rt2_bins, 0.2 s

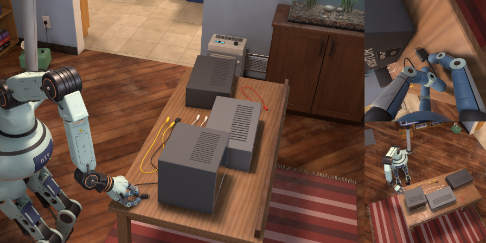R 510 -78 22, 57 50 -65, -71 -10 -70, 27, tips 0 28 102, 15 7 146, -17 10 146. Base. Camera 995 -1275 1307, -21 78 -58, 96 28 3

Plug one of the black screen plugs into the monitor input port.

0 128 128 128 127 128 128 209 128 128 128 127 129 129 135 125 129 128 128 128
